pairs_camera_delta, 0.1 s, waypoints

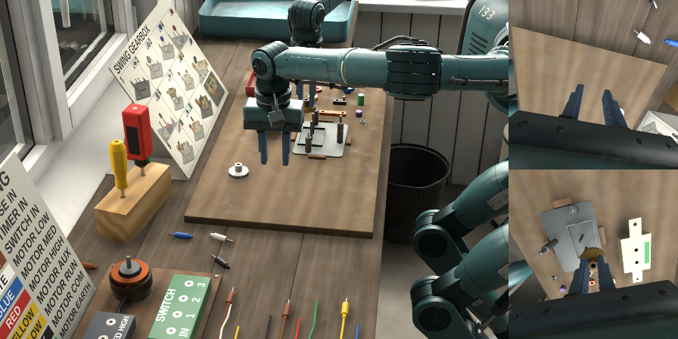R 119 -159 1860, 3 85 53, -98 -8 17, 15. L 41 -23 1608, 4 85 53, -98 -6 17, 32. Base. Camera 973, -2 -84 -54

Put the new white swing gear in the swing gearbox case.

R: position x=-30 y=-53 z=+85 rotation rx=+0.1 ry=-0.2 rz=+0.0 grip=-15 | L: position x=-49 y=-8 z=+90 rotation rx=+0.6 ry=-0.1 rz=+0.2 | base forward=+0 left=-1 turn_left=+0.0
